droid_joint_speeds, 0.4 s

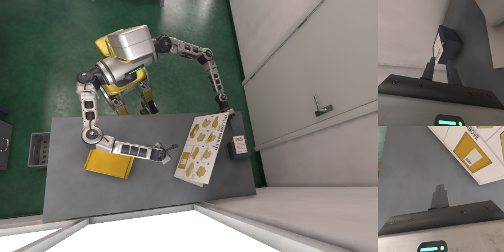R joints 99 29 -105 74 -64 69 -51, 537 -93 122, 0 34 -94, 100 2 0, 0. L joints 52 57 -67 75 -15 -3 2, 665 359 90, 95 -22 -24, -25 0 -97, 28. Torso joints 424. Base. Camera 637 -280 1268, -12 33 -94, 61 77 19

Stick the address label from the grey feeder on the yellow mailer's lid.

[0.00, 0.00, 0.00, 0.00, 0.00, 0.00, 0.00, 1.00, -0.24, -0.42, 0.62, -0.48, -0.36, 0.26, -0.27, 0.75, 0.000, 0.000, 0.000, 0.000]
